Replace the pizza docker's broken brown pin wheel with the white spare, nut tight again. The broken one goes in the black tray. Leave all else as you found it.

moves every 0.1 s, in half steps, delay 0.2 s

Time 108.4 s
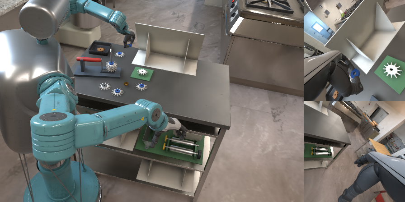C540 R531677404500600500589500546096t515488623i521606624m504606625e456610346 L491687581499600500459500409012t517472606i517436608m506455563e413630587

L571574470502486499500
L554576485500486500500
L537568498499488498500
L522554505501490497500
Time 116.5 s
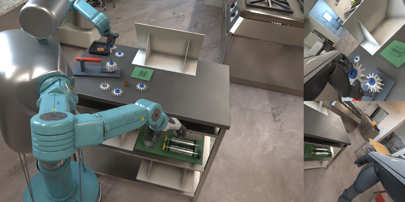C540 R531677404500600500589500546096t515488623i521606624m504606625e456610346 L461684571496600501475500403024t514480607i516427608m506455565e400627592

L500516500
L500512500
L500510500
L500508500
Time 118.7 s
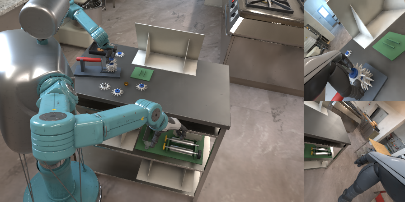C540 R531677404500600500589500546096t515488623i521606624m504606625e456610346 L461704571502600494475495403024t515480607i517427608m506455563e398636593

Lt500504502i499495502m500503507
Lt500507502i499493502m500501506
Lt500508502i498492502m500500504
Lt500505501i499495501m500500504
L500500500t500501500i500499500m500500505
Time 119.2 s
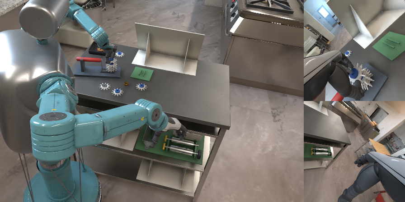C540 R531677404500600500589500546096t515488623i521606624m504606625e456610346 L461704571502600494475495403030t515484609i516422610m506457569e398636593

L500498500m500499506
L500492500m500498505
L501482497m500498504
L502468499m500499502
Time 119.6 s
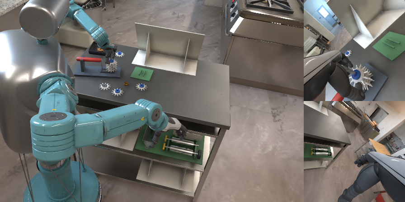C540 R531677404500600500589500546096t515488623i521606624m504606625e456610346 L461704571502600494475494403034t515487609i515420610m506457575e398636593

L500454500
L501436502
L500412504
L503404524m500501497e475460497
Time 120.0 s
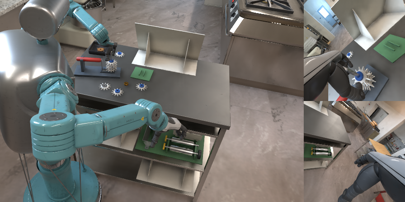C540 R531677404500600500589500546096t515488623i521606624m504606625e456610346 L461696571502600494475495403034t515487609i515420610m506455578e396632593

L507414552501500502500
L511434581m500501497
L513454600501500502500
L514474609504500502500
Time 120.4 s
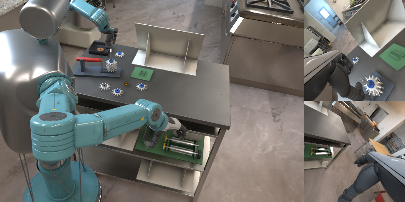C540 R531677404500600500589500546096t515488623i521606624m504606625e456610346 L462677578502600494475495403034t515487609i515420610m506456575e390626593

L514492612
L514516609e488512503
L514536605504500500500e497512502
L512558594506500501500
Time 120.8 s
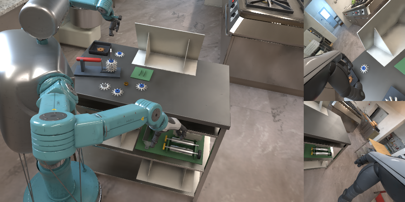C540 R531677404500600500589500546096t515488623i521606624m504606625e456610346 L465673601500600495475495403034t515487609i515420610m506456575e386628594

L512576582506500501500
L508592566
L508604550504500500500
L505608535504500500500
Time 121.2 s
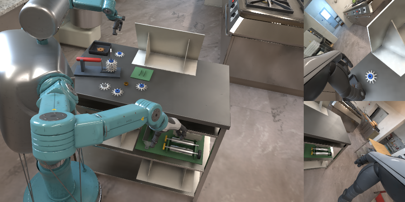C540 R531677404500600500589500546096t515488623i521606624m504606625e456610346 L467686620499600497475497403034t515487609i515420610m506456575e388633594

L504606521504500500500e523530499
L502592511503500501500
L501572502503500501500
L500548500
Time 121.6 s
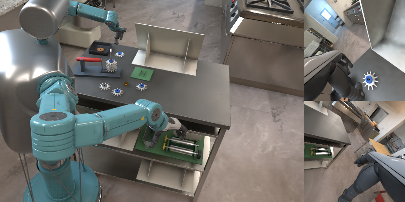C540 R531677404500600500589500546096t515488623i521606624m504606625e456610346 L468707627498600499475499403034t515487609i515420610m506456575e392640594

L502522499
hold
hold
L500522500500502500500
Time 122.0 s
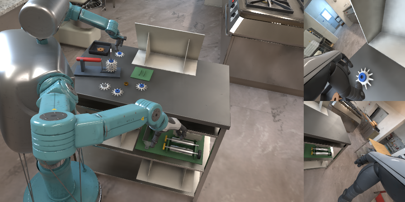C540 R531677404500600500589500546096t515488623i521606624m504606625e456610346 L468715627498600500475500403034t515487609i515420610m506456575e394642594

L500544500500504500500
L502548499
L502538499
L499528498
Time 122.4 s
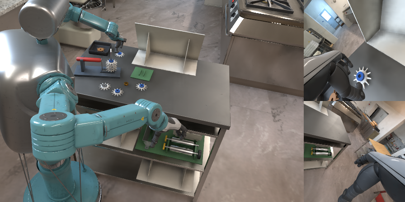C540 R531677404500600500589500546096t515488623i521606624m504606625e456610346 L468721627498600500474500404034t515487609i515420610m506456575e395645594

L499520498
L500512500
hold
hold
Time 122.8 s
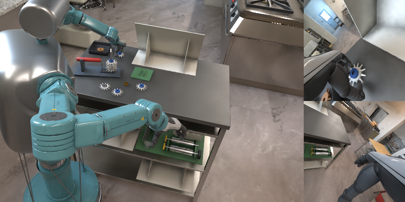C540 R531677404500600500589500546096t515488623i521606624m504606625e456610346 L468726627498600500474500404034t515487609i515420610m506456575e396647594

hold
L500504500t501494497i501505497
L500508500
L500508500i501505498
Lt501496499i501505500
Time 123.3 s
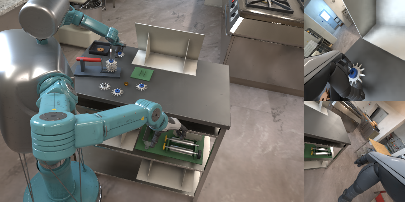C540 R531677404500600500589500546096t515488623i521606624m504606625e456610346 L468727627498600500474500404030t516484608i516422608m506456575e397648593

Li500503499m500500499
L500502500t501493499i501507498m500500497
L500500500t501489498i501510497
L500494500m500500497
L500488500t501489497m500500497e498488501
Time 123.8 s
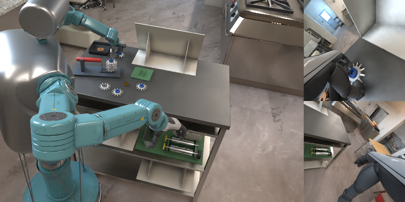C540 R531677404500600500589500546096t515488623i521606624m504606625e456610346 L468727627498600500474500404025t516481607i516426607m506456572e397648593

L500480500i501510497m500500497
L500470500m500500497
L499456498
L498432489t502489497i502511497m500500497
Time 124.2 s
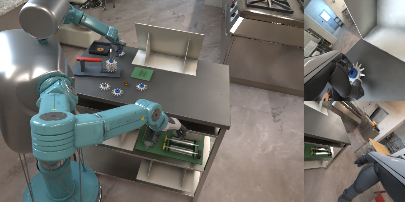C540 R531677404500600500589500546096t515488623i521606624m504606625e456610346 L468723627498600500474500404024t516480607i516426607m506456569e396645594

L498410478t501490497i501509497m500500497
L494400461i502510497m500500497e476462503
L493398443t502489497i502511497m500500497e479460501
L489406426499498503500m500499498e483462499
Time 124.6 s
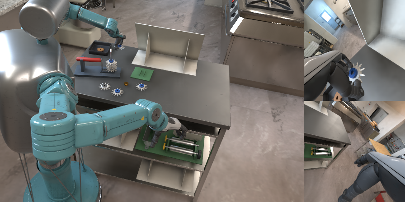C540 R531677404500600500589500546096t515488623i521606624m504606625e456610346 L468706623499600501474500404024t515480607i516426607m506456565e390639595

L489416415m500499498
L488428401t502488497i501511496
L486438395
L486448391
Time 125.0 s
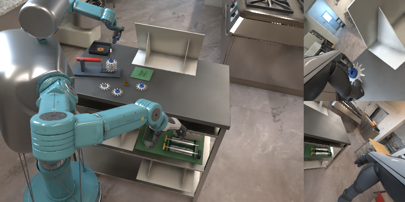C540 R531677404500600500589500546096t515488623i521606624m504606625e456610346 L465688605498600501474500403024t516480607i517426608m506455563e387632594

L486458388499498503500e530468491
L487468393
L487478404
L489490426499500503500
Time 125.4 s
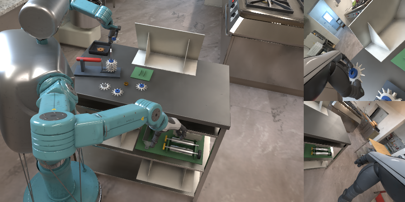C540 R531677404500600500589500546096t515488623i521606624m504606625e456610346 L462679583498600501475501403024t516480607i516426608m506455563e392627593

L493500448
L498504471t502490497i502509497
Lt501493498i501506498
Lt501494498
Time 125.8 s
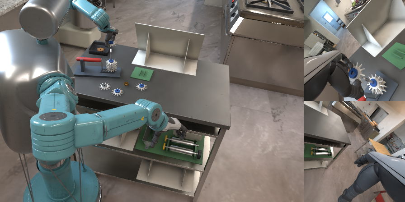C540 R531677404500600500589500546096t515488623i521606624m504606625e456610346 L460678571497600501475501403024t516480607i517426608m506455563e398625591

Li500505498
hold
L500506500
L500520500
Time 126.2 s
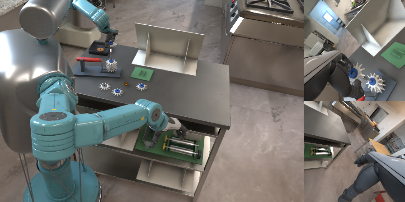C540 R531677404500600500589500546096t515488623i521606624m504606625e456610346 L460678571497600501475500403024t515480607i516426608m506455563e399625591

L500530500
L500532500
L500528500
L499526498
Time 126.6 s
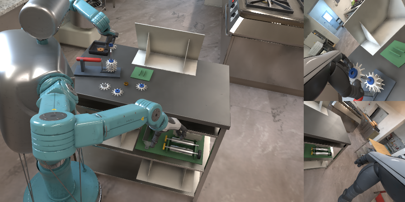C540 R531677404500600500589500546096t515488623i521606624m504606625e456610346 L460683571496600501475500403024t515480607i516426608m506455563e399627592

L500522500
L500518500
L500512500
L500510500
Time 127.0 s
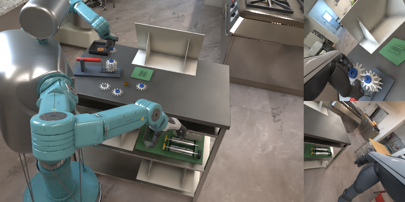C540 R531677404500600500589500546096t515488623i521606624m504606625e456610346 L460688571496600501475500403024t515480607i516426608m506455563e400630592

L500508500e502496499
hold
hold
hold
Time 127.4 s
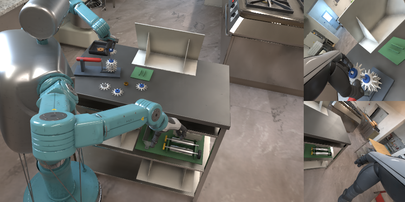C540 R531677404500600500589500546096t515488623i521606624m504606625e456610346 L461689571496600501475500403024t515480607i516426608m506455563e400629592

L500504500
L500510500499500498500
L498528501497500492500
L498544501494500487500
L497554499
